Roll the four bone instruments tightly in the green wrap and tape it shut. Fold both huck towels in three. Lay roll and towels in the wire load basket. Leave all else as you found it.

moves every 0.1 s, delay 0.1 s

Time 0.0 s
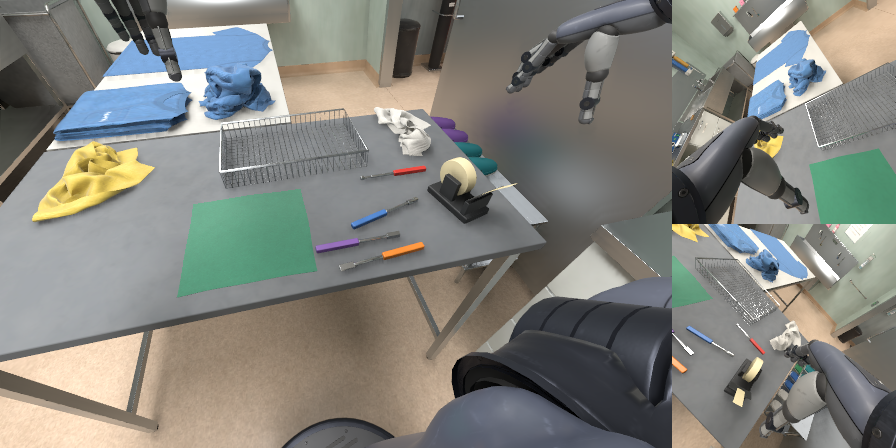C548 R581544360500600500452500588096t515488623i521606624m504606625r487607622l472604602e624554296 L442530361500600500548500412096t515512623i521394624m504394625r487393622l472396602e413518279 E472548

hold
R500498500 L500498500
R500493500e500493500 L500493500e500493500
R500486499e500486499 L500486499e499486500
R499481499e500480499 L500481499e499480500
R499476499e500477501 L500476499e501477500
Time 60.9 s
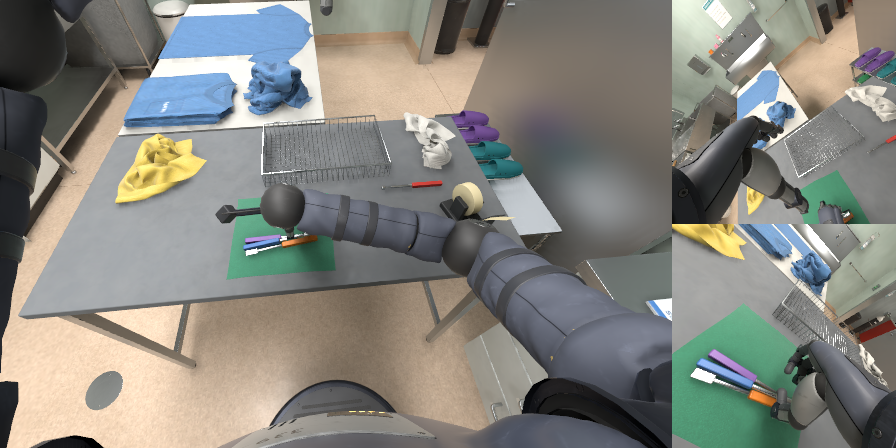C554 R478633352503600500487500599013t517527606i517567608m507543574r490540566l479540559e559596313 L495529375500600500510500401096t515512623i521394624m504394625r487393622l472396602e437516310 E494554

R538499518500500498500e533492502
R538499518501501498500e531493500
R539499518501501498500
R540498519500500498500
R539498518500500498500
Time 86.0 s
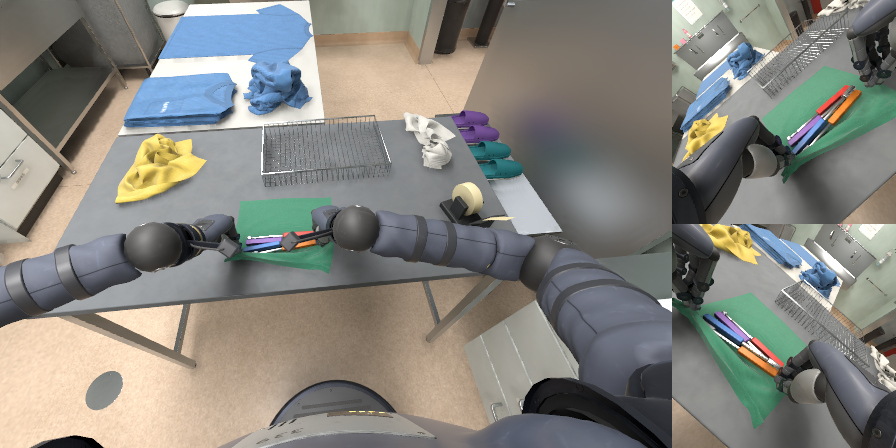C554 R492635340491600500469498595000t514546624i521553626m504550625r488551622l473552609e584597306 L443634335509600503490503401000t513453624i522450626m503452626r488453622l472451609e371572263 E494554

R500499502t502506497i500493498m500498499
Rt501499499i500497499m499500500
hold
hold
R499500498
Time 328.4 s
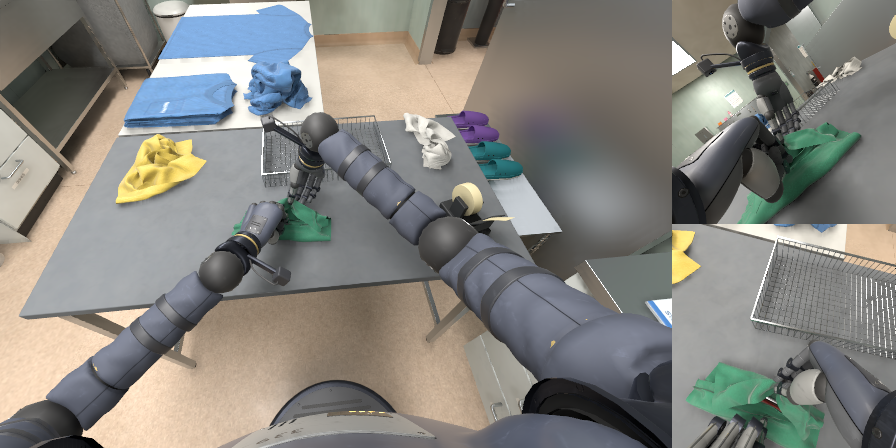C554 R472633371463583459506547588000t515540625i522552626m504549626r487547622l472549609e546595313 L469635353518582554474557422000t521456580i518452625m506456574r490460566l478461560e400616248 E494554

hold
L500500499
hold
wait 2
L500500501
L500501502
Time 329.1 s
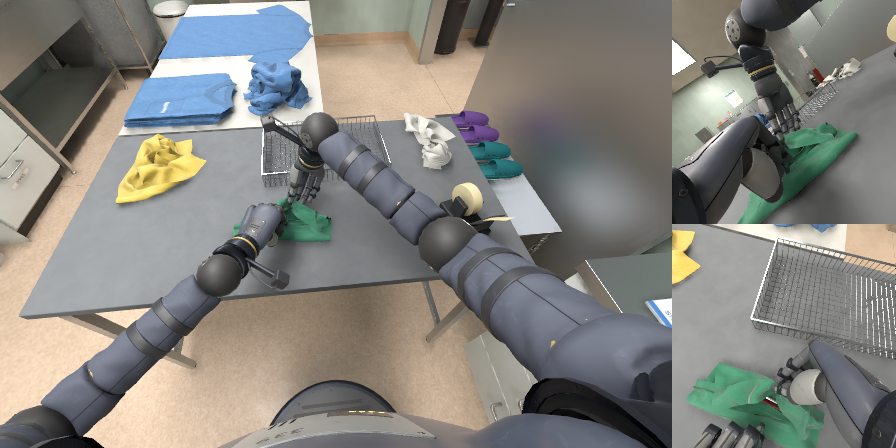C554 R472633371463583459506547588000t515540625i522552626m504549626r487547622l472549609e546595313 L469635353518582554474557422000t521456580i518452625m506456574r490460566l478461560e400616248 E494554

L501502504
L501503505
L501503504
L501503504
L501503504
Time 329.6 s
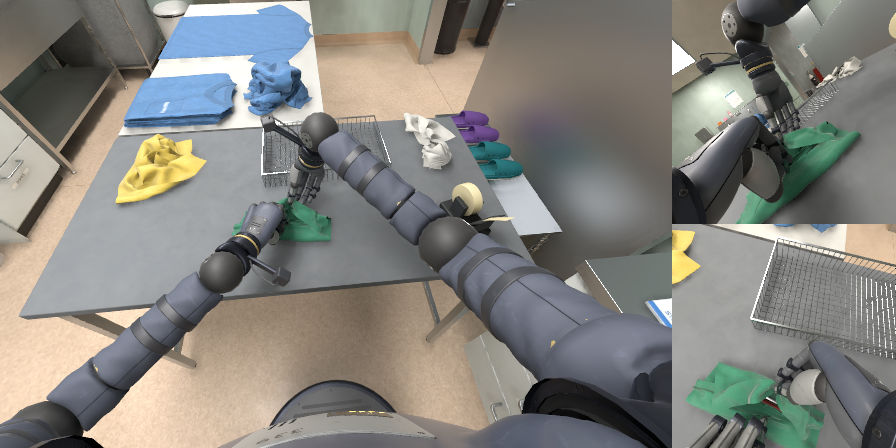C554 R472633371463583459506547588000t515540625i522552626m504549626r487547622l472549609e546595313 L469636355518582554474557422000t521456580i518452625m506456574r490460566l478461560e401616249 E494554

L501503504
L501503503
L501504502
L500505502
L500504502
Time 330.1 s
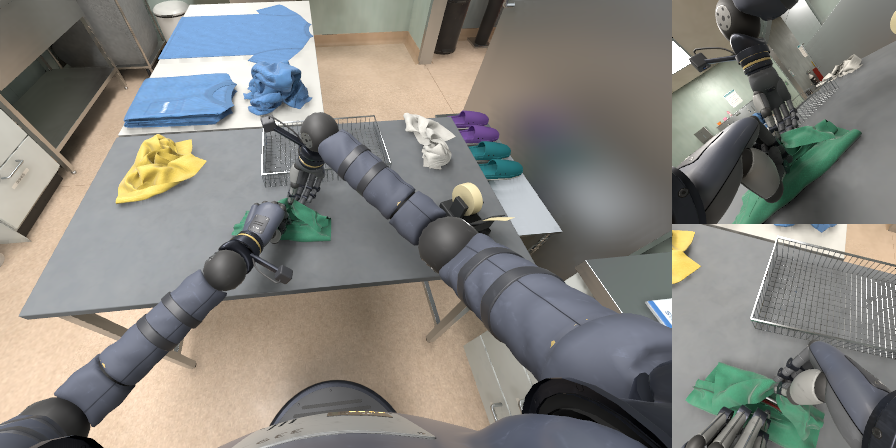C554 R472633371463583459506547588000t515540625i522552626m504549626r487547622l472549609e546595313 L470639356518582554474557422000t521456580i518452625m506456574r490460566l478461560e402617250 E494554

L500503501
L500502501
hold
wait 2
L500501500
L500502500
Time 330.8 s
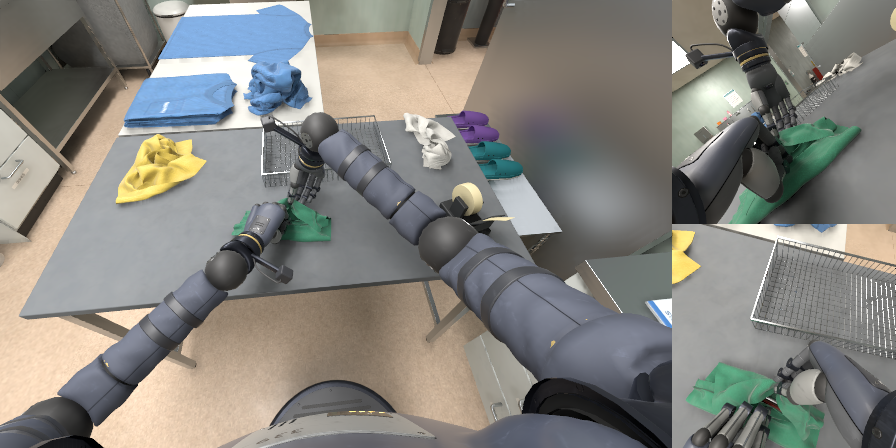C554 R472633371463583459506547588000t515540625i522552626m504549626r487547622l472549609e546595313 L470640357518582554474557422000t521456580i518452625m506456574r490460566l478461560e403617250 E494554

L500504499
L501504499
L501504500
L500504500i500501500
hold
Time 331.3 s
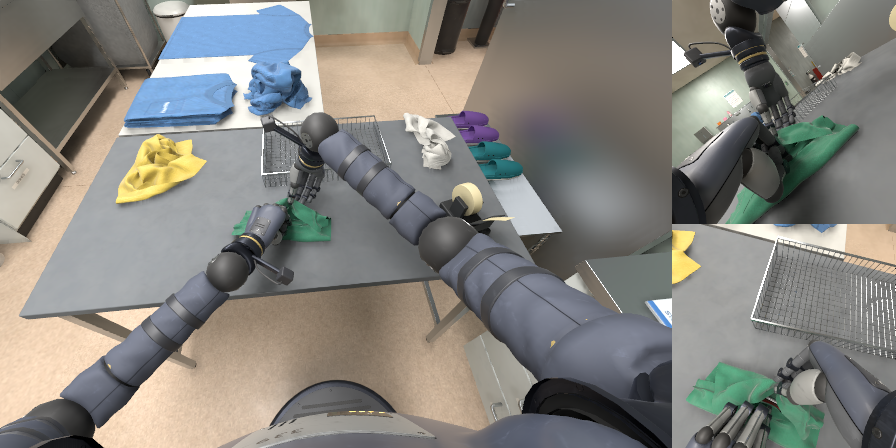C554 R472633371463583459506547588000t515540625i522552626m504549626r487547622l472549609e546595313 L470641357519582555474558423000t521456580i517451625m506456574r490460566l478461560e403618250 E494554

Li500502499
hold
Li500503499
Li500505499
hold
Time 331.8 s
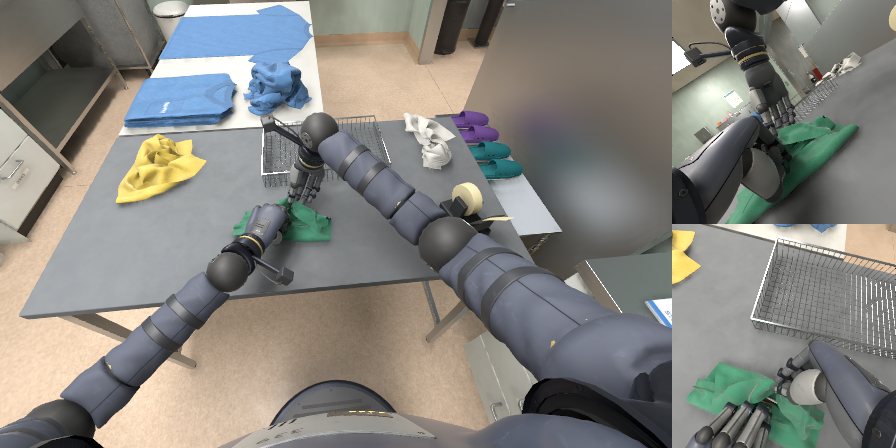C554 R472633371463583459506547588000t515540625i522552626m504549626r487547622l472549609e546595313 L470641357519582555474558423000t521456580i517451625m506456574r490460566l478461560e403618250 E494554

L500503502i500503499
L500503503
L500503504
L500503505
L500503505500500500500
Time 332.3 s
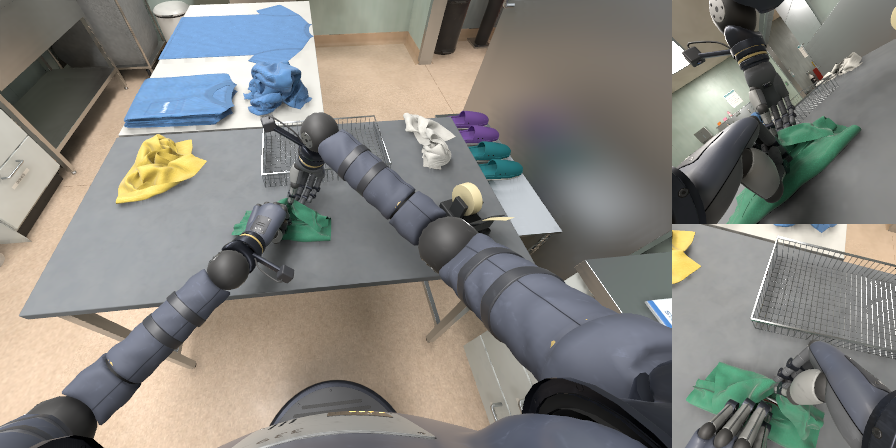C554 R472633371463583459506547588000t515540625i522552626m504549626r487547622l472549609e546595313 L470641359519582554474558423000t521456580i517453624m506456574r490460566l478461560e404618251 E494554

L499503505
L499503505
L500504505i499500500
L500504505
L500503505
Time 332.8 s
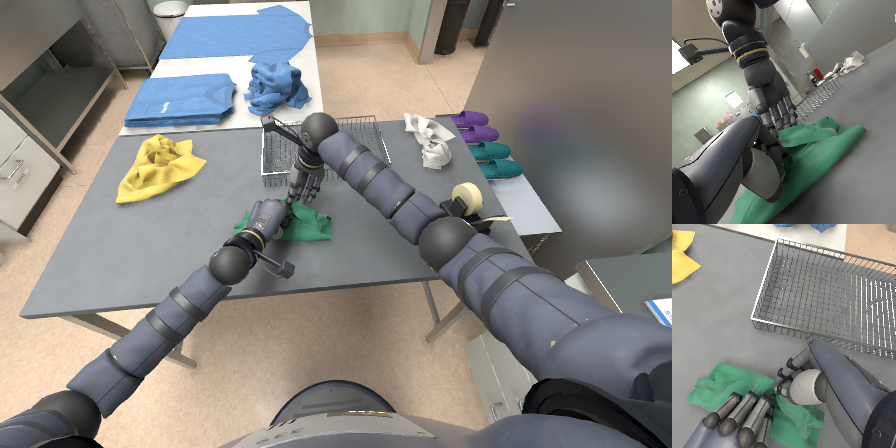C554 R472633371463583459506547588000t515540625i522552626m504549626r487547622l472549609e546595313 L470641361519582555474558423000t521456580i517452625m506456574r490460566l478461560e404618253 E494554

L500502504i500501500
L501501503
L501501502
hold
hold
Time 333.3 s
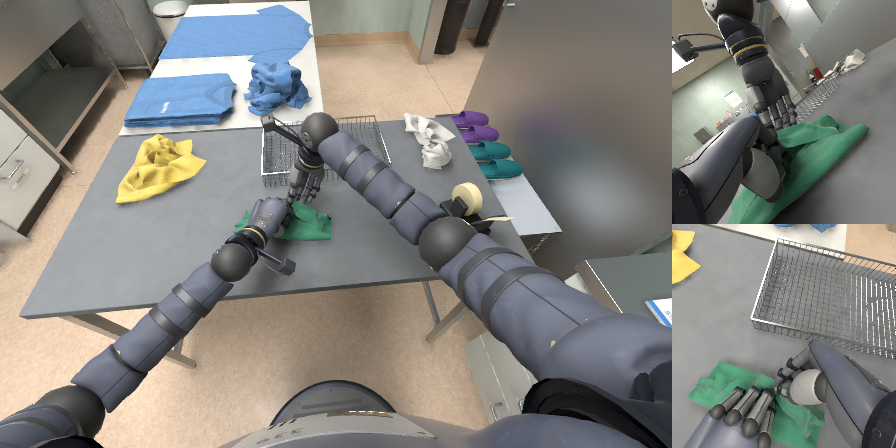C554 R472633371463583459506547588000t515540625i522552626m504549626r487547622l472549609e546595313 L470642362519582555474558423000t521456580i517452625m506456574r490460566l478461560e405618254 E494554

hold
L500497500
L500493499
L500490497
L499489495
L498490492499500500500
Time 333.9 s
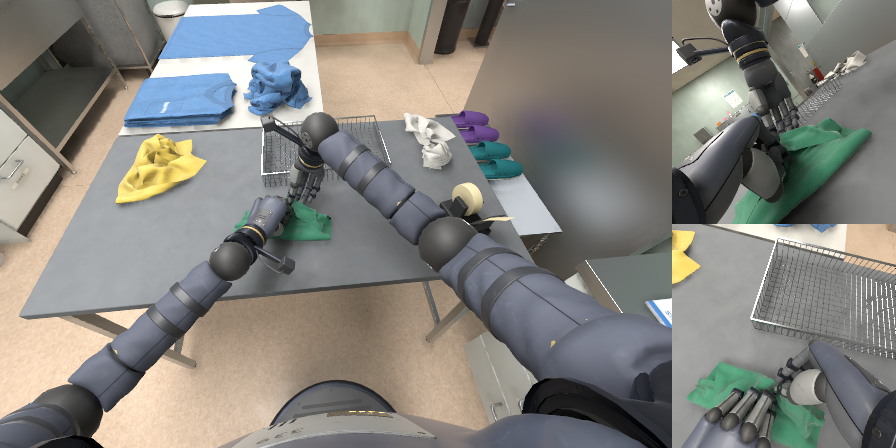C554 R472633371463583459506547588000t515540625i522552626m504549626r487547622l472549609e546595313 L470639361519582554474558423000t521456580i517453624m506456574r490460566l478461560e403617254 E494554

L497492488i500499500
L497495486500500500500
L496495487
L495495487i500501500
L495495488i500502499
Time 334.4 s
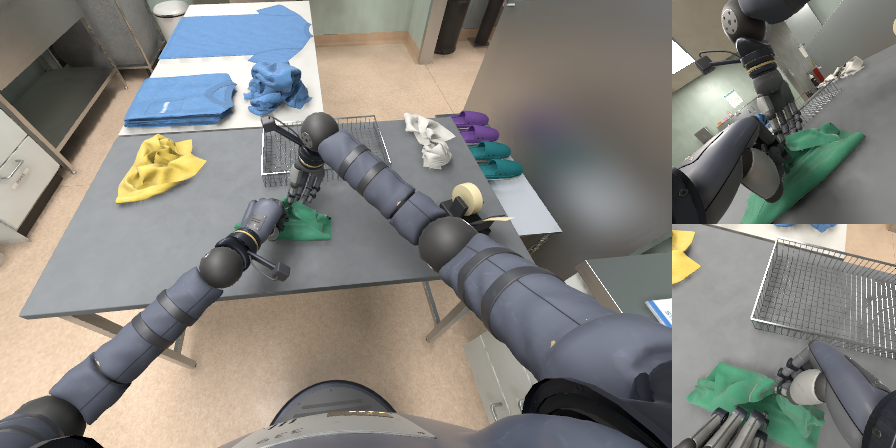C554 R472633371463583459506547588000t515540625i522552626m504549626r487547622l472549609e546595313 L468635355519582554474557422000t521456580i517452624m506456574r490460566l478461560e399615249 E494554

L493496489i500501500
L490496490i500499500
L489496490i500499500
L490496490
L490496490
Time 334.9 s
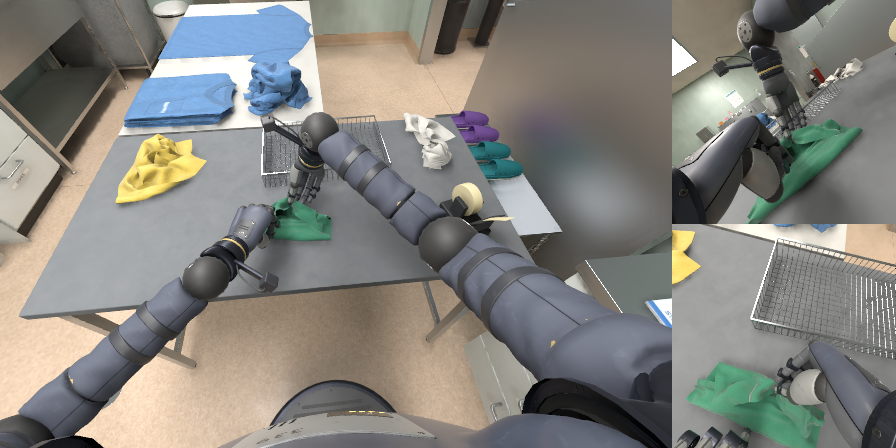C554 R472633371463583459506547588000t515540625i522552626m504549626r487547622l472549609e546595313 L464633349519582554474557422000t521456580i518454624m506456574r490460566l478461560e394613244 E494554

L490497490
L491497491
L492497492
L493497494
L496498495
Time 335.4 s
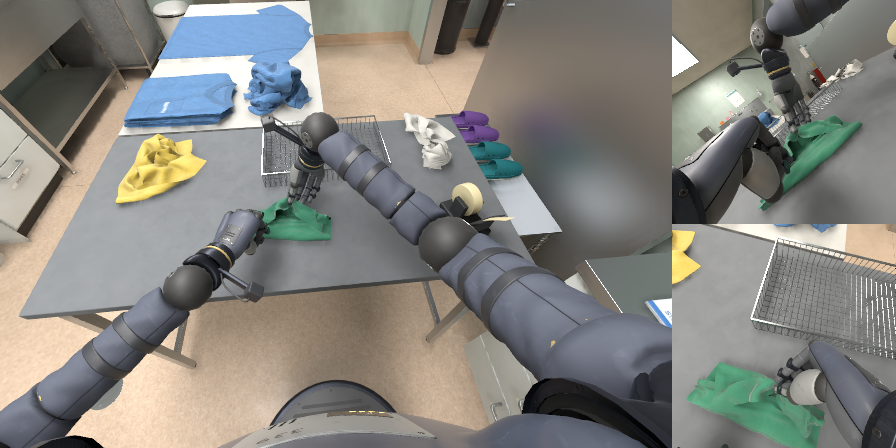C554 R472633371463583459506547588000t515540625i522552626m504549626r487547622l472549609e546595313 L459631345519582554474557422000t521456580i518455624m506456574r490460566l478461560e390610239 E494554

L498499497
hold
hold
hold
R499499498502500499500 L497500500
R499498495505500498500 L494500499
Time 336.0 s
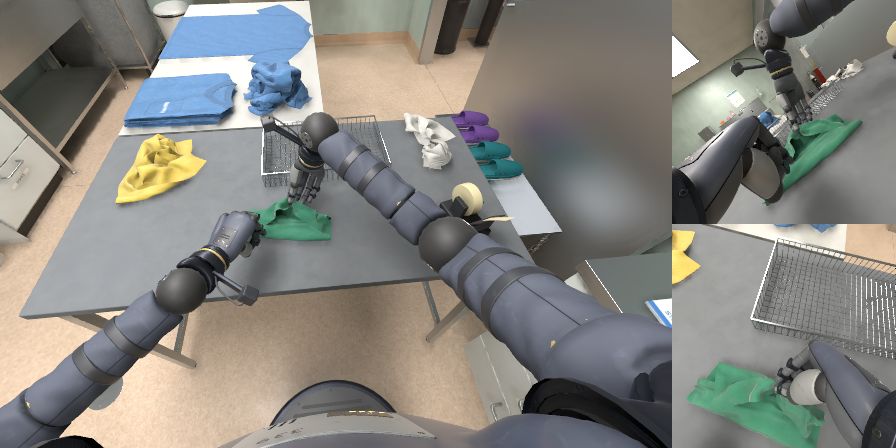C554 R472633371463583459506546588000t515540625i522552626m504549626r487547622l472549609e546595313 L458630343519582554474557422000t521456580i518455624m506456574r490460566l478461560e389609238 E494554

R499497492508500497500 L491499497
R499496490510500496500 L490499496
R499496490510500496500 L489499496
R498496490510500496500 L489499497
R498497490511500496500 L489499497
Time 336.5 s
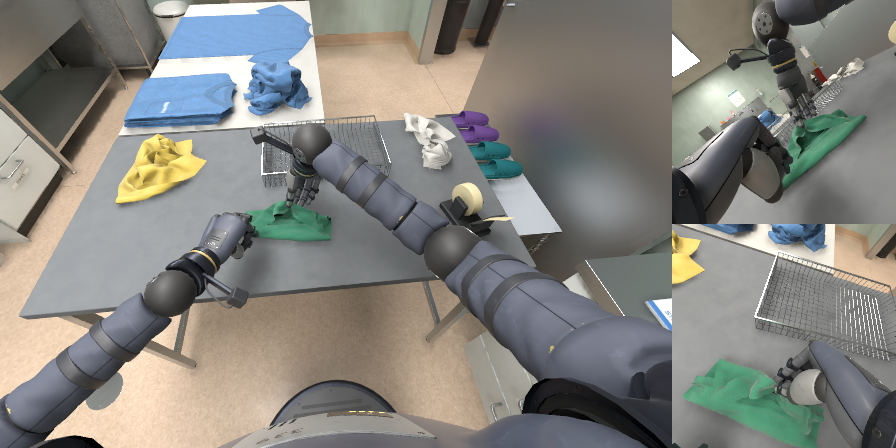C554 R472631367468591473508531595000t515540625i522552626m504549626r487547622l472549609e549599310 L452630342519582554474557422000t521456580i518455624m506456574r490460566l478461560e385605235 E494554

R498499489511500495500 L489500497
R498500488510500495500 L488499497
R498501488510500496500 L488499497
R498502488510500496500 L489499496
R498503488510500495500 L489499496e491489496
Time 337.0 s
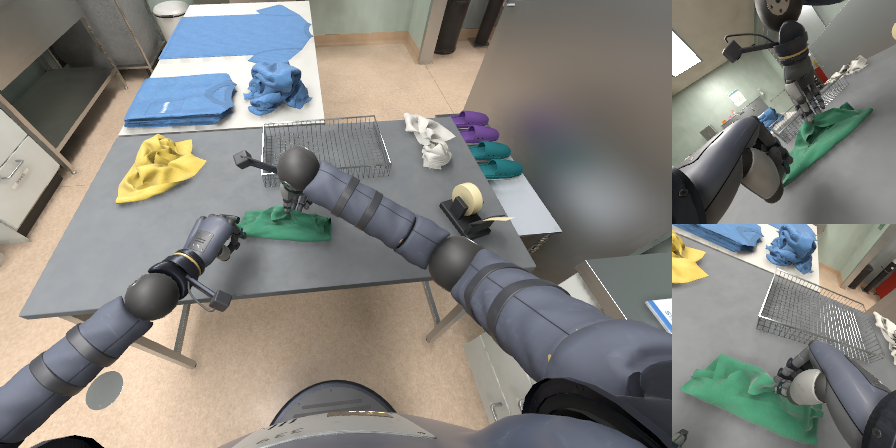C554 R471631362476597492510511599000t515540625i522552626m504549626r487547622l472549609e551603307 L446630340519582554474557422000t521456580i518455624m506456574r490460566l478461560e381601232 E494554

R498503488510500495500 L489499497
R499504488510500495500e502504497 L489500497
R499505488511500496500e503504496 L488500497
R499506488511501497500e502505494 L489499497
R498506487510501497500 L490499497
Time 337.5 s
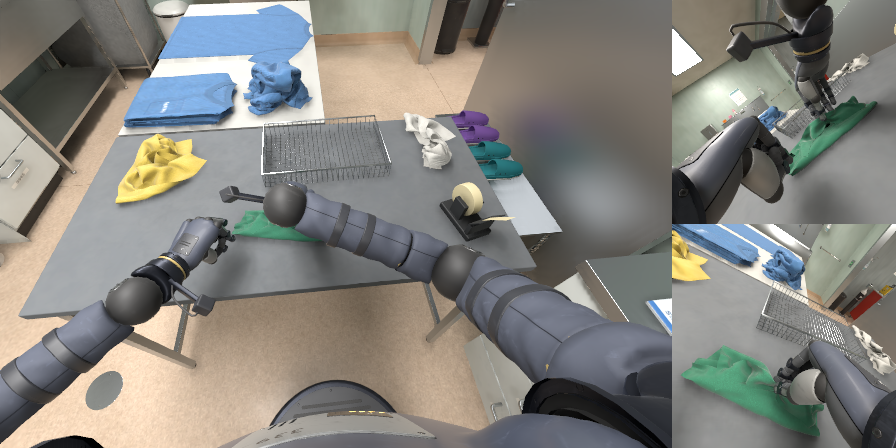C554 R470633356485598512510490599000t515540625i522552626m504548626r487547622l472549609e552606304 L440629339519582554474557422000t521456580i518455624m506456574r490460566l478461560e377595229 E494554

R499506489509500497500 L491500497
R499505491507500498500 L492499498
R499503494505500499500 L494500498
R499501497
R500501499
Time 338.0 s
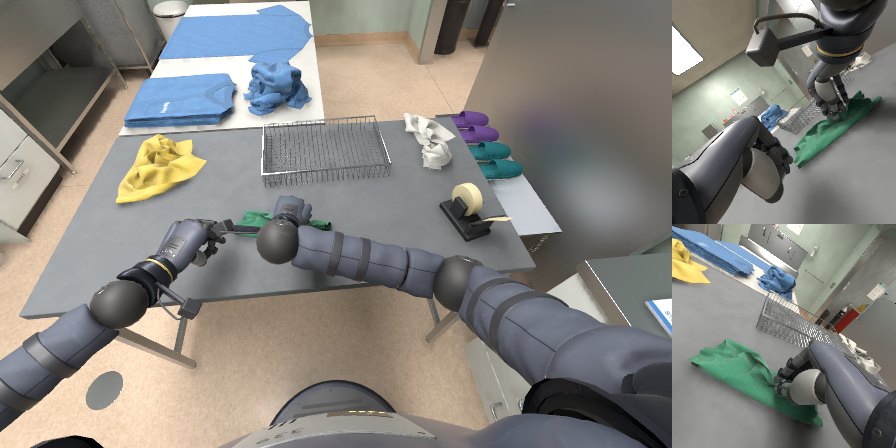C554 R470636352488596525510476597000t515540625i522552626m504548626r487547622l472549609e552608302 L436629337519582554474557422000t521456580i518455624m506456574r490460566l478461560e375593227 E494554

hold
hold
R500501499500500499500
R500503497500500498500
R500504496500501498500
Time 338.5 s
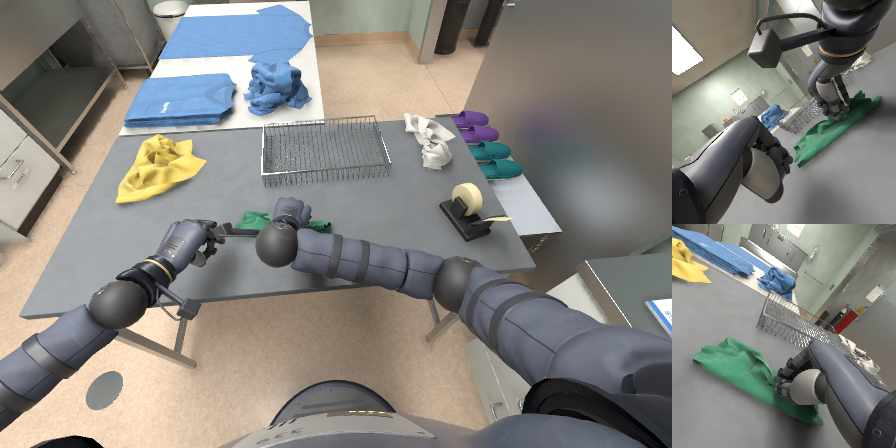C554 R470637351490596525510476597000t515540625i522552626m504548626r487547622l472549609e552608302 L436629337519582554474557422000t521456580i518455624m506456574r490460566l478461560e375593227 E494554

R501504497500501498500
R501504497
R500504497500500498500
R500503498
hold
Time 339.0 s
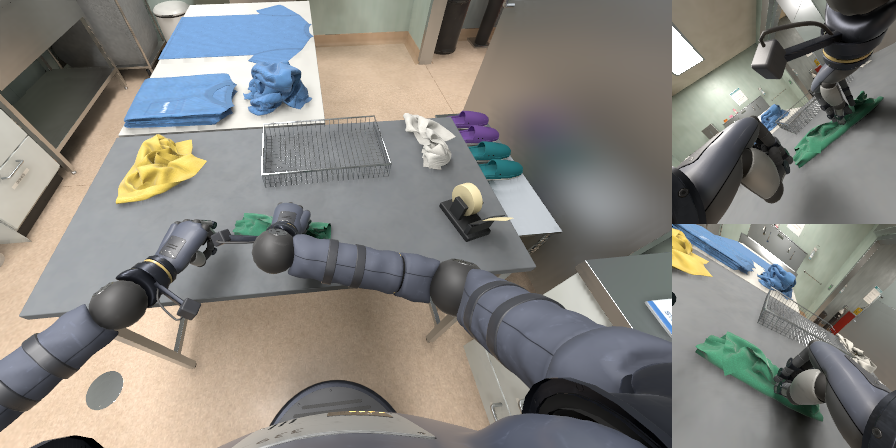C554 R470639350493597525510476596000t515540625i522552626m504548626r487547622l472549609e551609301 L436629337519582554474557422000t521456580i518455624m506456574r490460566l478461560e375593227 E494554

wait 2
Rt502519493i498489496m500495497r500502500l500502500
R500500499t501506497i499499499m500505499r500510501l499508501
R500500498499500500500t500491499i500511500m500514500r500515500l499520501
R500500498t500486499i500514500m501517499r500515500l500515500
R500499498t500484500i500518500r501509499
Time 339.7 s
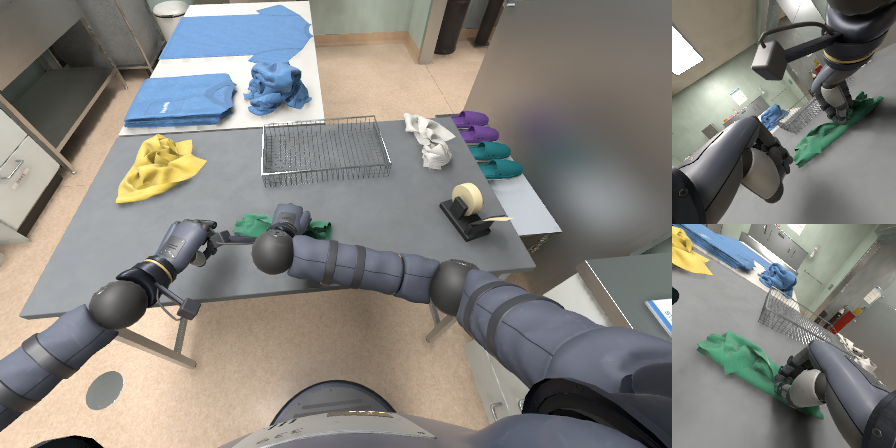C554 R470639349493597524510476597010t515535624i521560626m504560626r487560622l471564610e551609301 L436629337519582554474557422000t521456580i518455624m506456574r490460566l478461560e375593227 E494554

R500500498499500501500t500491500i500508499m500508500r500508500l501505499
R500500498i500501499m500503500r500505500
R500500498499500500500
R500500498
R500500498
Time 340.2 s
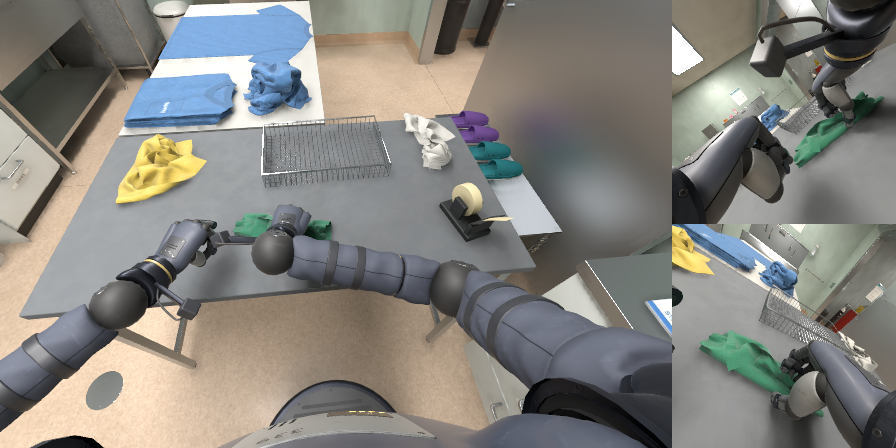C554 R470639348492597523510478597027t515526624i521567625m504567625r487568622l472569609e551609300 L436629337519582554474557422000t521456580i518455624m506456574r490460566l478461560e375593227 E494554

R500500498499500500500
R500500498
R500500498
R500500498
hold
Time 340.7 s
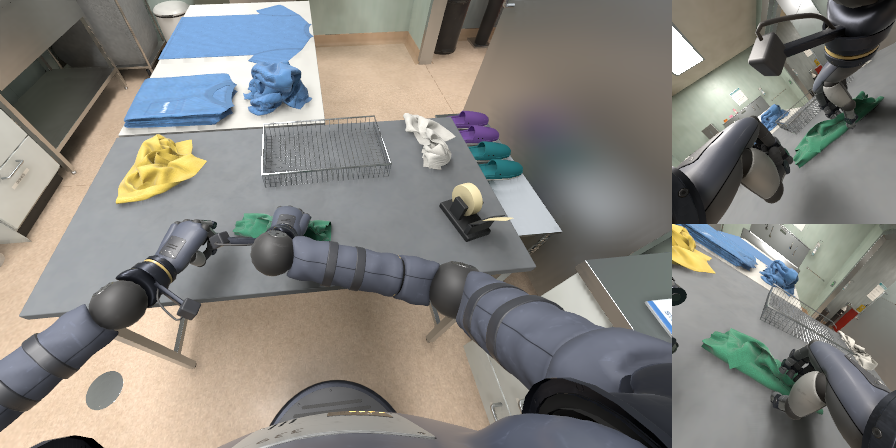C554 R470639347492597522510479597027t515526624i521567625m504567625r487568622l472569609e551610300 L436629337519582554474557422000t521456580i518455624m506456574r490460566l478461560e375593227 E494554

R500500499499500500500
hold
hold
hold
R500494498501500501500
R501487497503500502500
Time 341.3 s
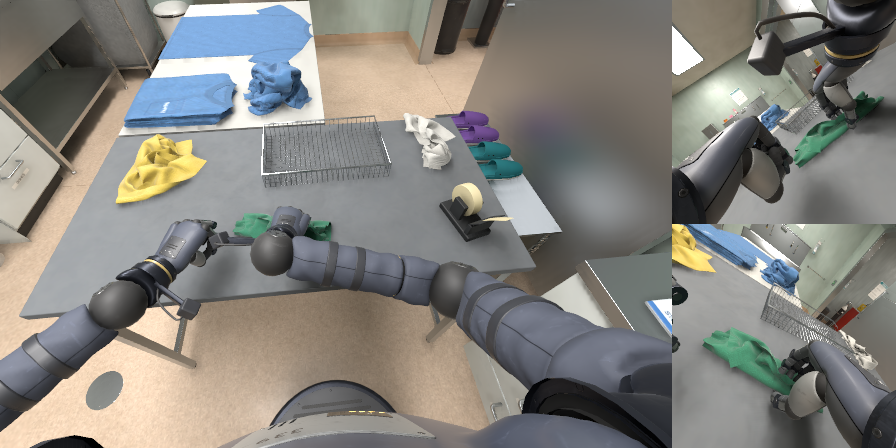C554 R470639347492597521510480597027t515526624i521567625m504567625r487568622l472569609e551610300 L436629337519582554474557422000t521456580i518455624m506456574r490460566l478461560e375593227 E494554

R504483497504499503500
R508483497505498503500e514497504
R513487498506497503500
R516492499507496504500
R518494499507496504500
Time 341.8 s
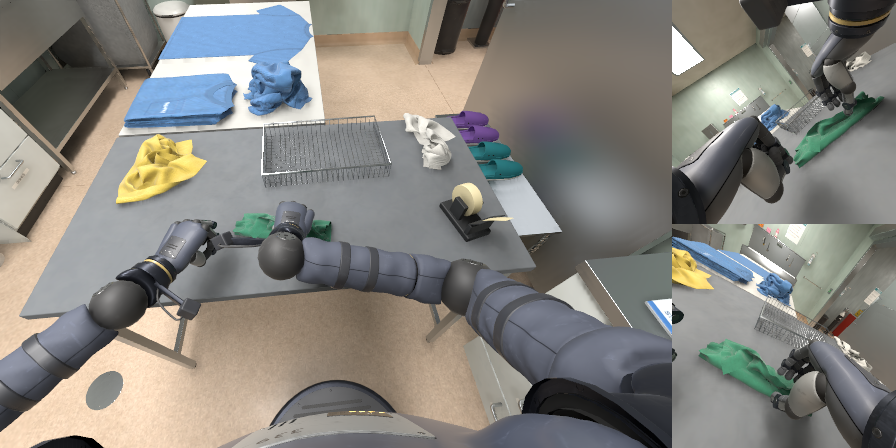C554 R474631346486594530508471595026t515526624i521567625m504567625r487568622l472569609e560609301 L436629337519582554474557422000t521456580i518455624m506456574r490460566l478461560e376593227 E494554

R518494500507496504500
R517495500507496503500
R515496500506497503500
R511496500505498502500
R508497500503498502500
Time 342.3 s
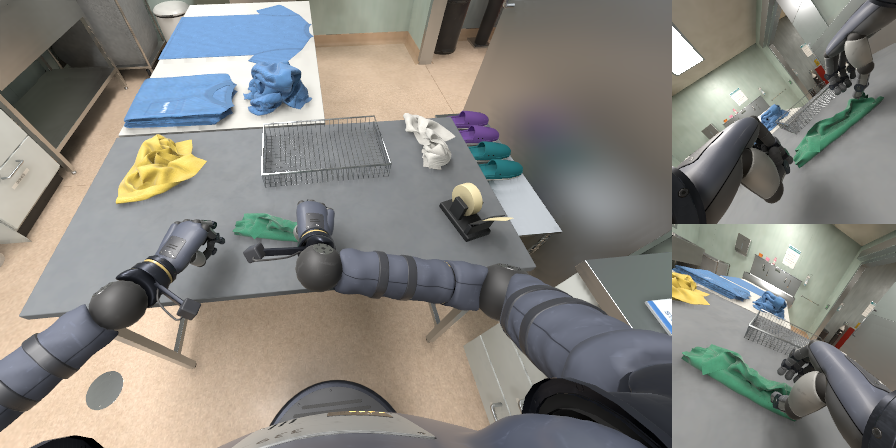C554 R482628346478589540504460592026t515526624i521567625m504567625r487568622l472569609e573609298 L436629337519582554474557422000t521456580i518455624m506456574r490460566l478461560e375593227 E494554

R504499500e508497502
hold
R500500500
hold
hold
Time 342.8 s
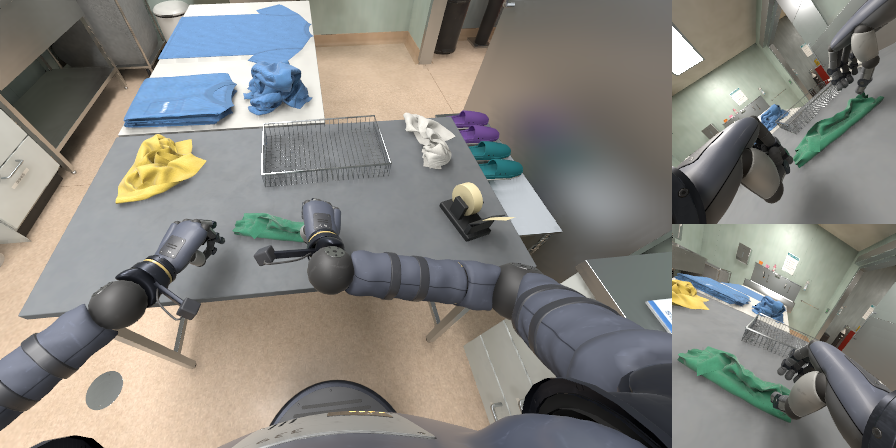C554 R484627346476588541503458591026t515526624i521567625m504567625r487568622l472569609e575608299 L436629337519582554474557422000t521456580i518455624m506456574r490460566l478461560e375593227 E494554

R501501501501498499500 L502500503499501500500
R502502502501496499500 L504501506497502500500
R504503504501494499500 L506503508495503500500
R504503505501492499500 L506504509493503500500
R505503505502492499500 L507503510493504500500
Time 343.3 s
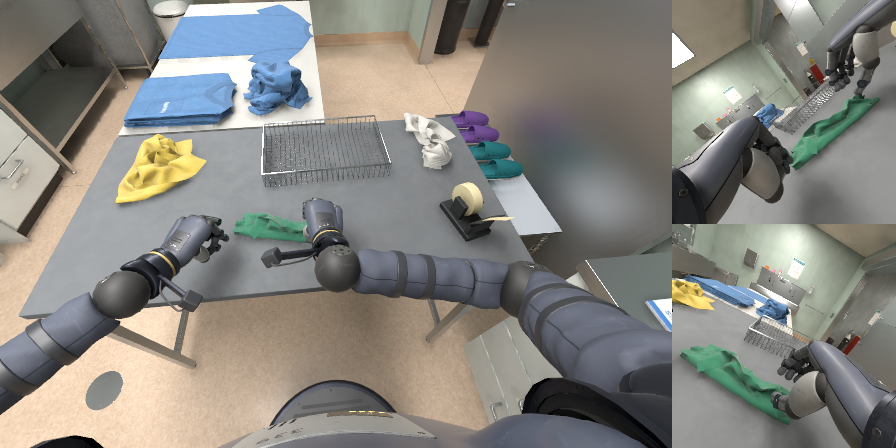C554 R485628347474588541496457590026t515526624i521567625m504567625r487568622l472569609e578607299 L438630340520585549471553420000t521456580i518455624m506456574r490460566l478461560e374591232 E494554

R504503504502492499500 L507503510493504500500
R504503504502492498500 L507503510493503499500
R504503505501492498500 L506503510493503499500
R504503505501492499500 L507504510493504500500
R505503504501492499500 L507504510493504500500
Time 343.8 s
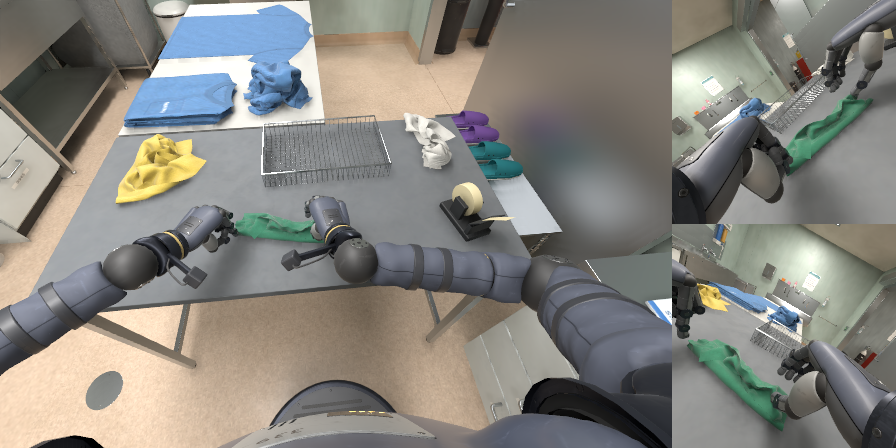C554 R487630350470587539480454587026t515526624i521567625m504567625r487568622l472569609e587602300 L442633345524591535465541416000t521456580i518455624m506456574r490460566l478461560e371584248 E494554

R505504504502492499500 L508504510493504499500
R504504505502492499500 L508504510494503499500
R503506505501494499500e509491502 L508506508496502500500
R502509503500496499500 L508509506
R501511502 L508510504
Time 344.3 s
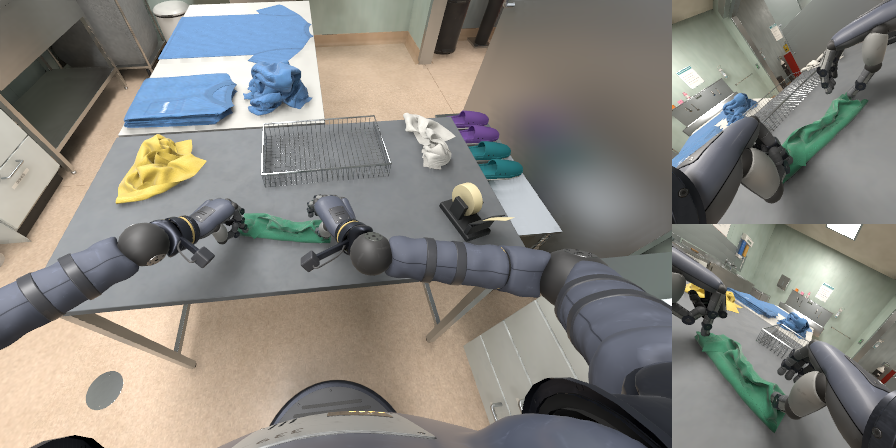C554 R489633352468587537469453583026t515526624i521567625m504567625r487568622l472569609e592598300 L446636350526593525461534414000t521456580i518455624m506456574r490460566l478461560e373584257 E494554

R500510501500499500500 L506508503
hold
R500501500 L501501500
hold
hold
hold
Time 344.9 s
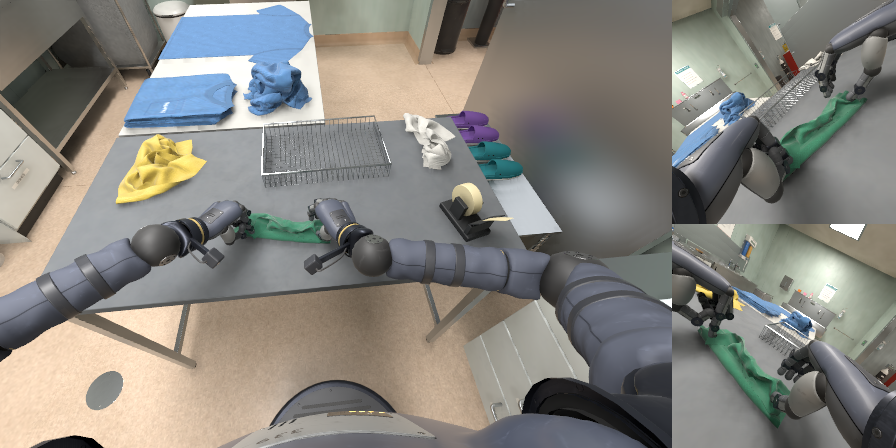C554 R489636353467587537468453582026t515526624i521567625m504567625r487568622l472569609e592599299 L448638351526593525462534414000t521456580i518455624m506456574r490460566l478461560e375586258 E494554

R500501500 L500500500
R500502500 L500501499
R500503499 L500503499
R501503499 L500503499
R501503499 L500503498
R501503499 L500503498
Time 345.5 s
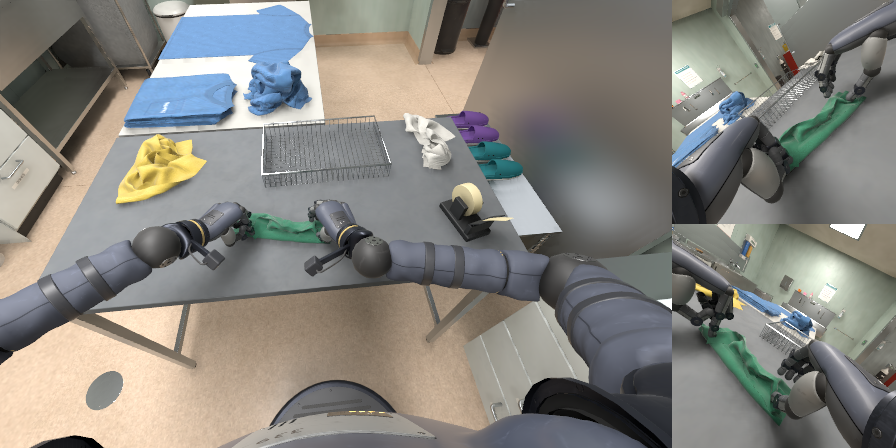C554 R489637352467587537468453582026t515526624i521567625m504567625r487568622l472569609e592600298 L448640350526593525462534414000t521456580i518455624m506456574r490460566l478461560e375587257 E494554

R500503498 L501503499
R500503498 L501503499
R500503499
L500501499
hold
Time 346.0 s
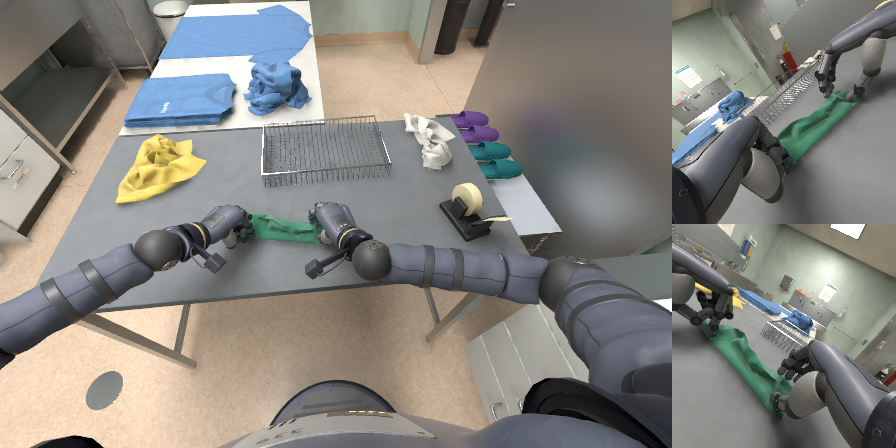C554 R489639352467587537468453582026t515526624i521567625m504567625r487568622l472569609e592601298 L448641349526593525462534414000t521456580i518455624m506456574r490460566l478461560e375587257 E494554

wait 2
L500500500
R500501499 L500501500
R500502499 L500502500
L500502499
R500501500
R500502500 L500501500
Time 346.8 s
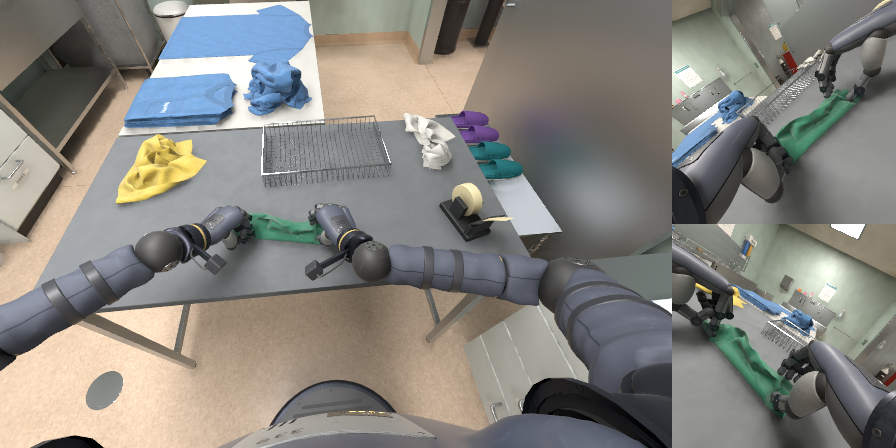C554 R489639351467587537468453582026t515526624i521567625m504567625r487568622l472569609e592601297 L448642349526593525462534414000t521456580i518455624m506456574r490460566l478461560e375588257 E494554

L500501500
hold
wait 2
R501500499 L500501499
L499502498
R501501498 L499501497
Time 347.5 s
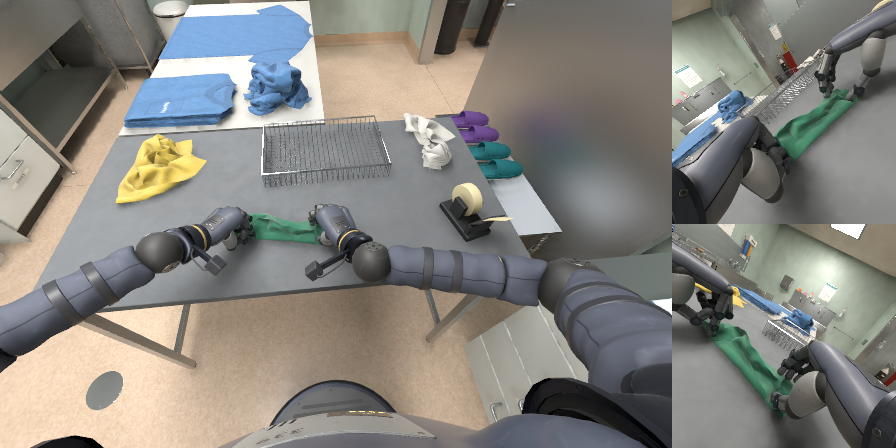C554 R489640351467587537468453582026t515526624i521567625m504567625r487568622l472569609e592601297 L448643349526593525462534414000t521456580i518455624m506456574r490460566l478461560e375588256 E494554

R500501497 L498501496
R501501496 L498501496
R501502497 L498501496
R501502497 L498501496
R501502497 L498502497
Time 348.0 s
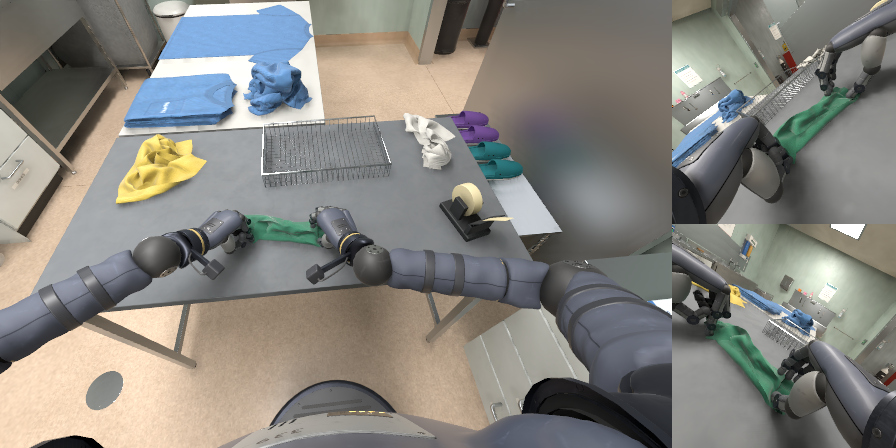C554 R489641350467587537468453582025t515527624i521567625m504567625r487568622l472569609e592602296 L447643347526593525462534414000t521456580i518455624m506456574r490460566l478461560e375588255 E494554

R501502497t500499501 L498502497
R501503497 L497501497
R501502497t500497501 L497501498
R501502498 L497501499
R502503498t499494501 L496502499i499498501
